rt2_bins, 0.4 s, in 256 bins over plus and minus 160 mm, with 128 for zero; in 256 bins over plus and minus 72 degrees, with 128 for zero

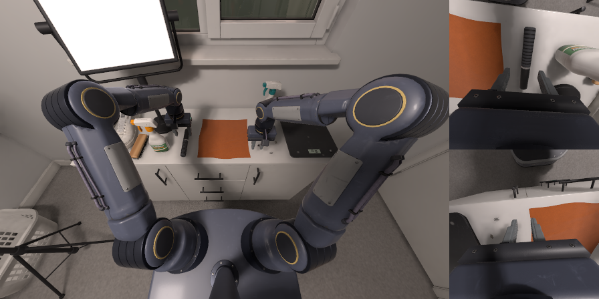R 448 -153 102, 0 0 -100, 0 100 0, 28. L 537 211 89, 0 0 -100, -2 100 0, 60. Base. Head 0 56. Camera 44 0 678, 56 0 -83, 0 -100 0

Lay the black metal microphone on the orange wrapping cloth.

0 128 128 123 128 128 128 190 128 128 124 128 128 128 116 128 128 128 128 128
